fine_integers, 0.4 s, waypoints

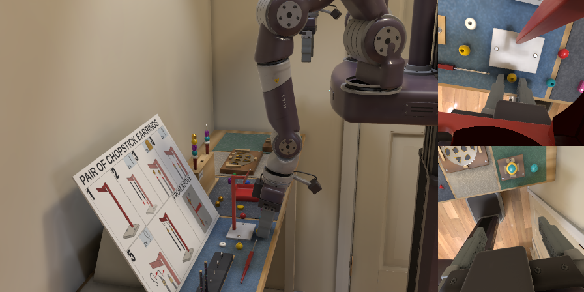R 237 -337 1128, 0 -1 -100, 0 -100 1, 94. L 282 276 817, 21 0 -98, -1 -100 0, 25. Base. Camera 117 1372 1389, 23 -92 -31, -97 -23 -2
23735,-33724,112761,31365,5,-51,9400,28201,27616,81668,31230,-161,3354,2495,0,0,0

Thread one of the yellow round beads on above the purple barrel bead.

23786,-33685,112780,31365,5,-61,9400,28245,27616,81713,31233,-159,3363,0,22,4,0
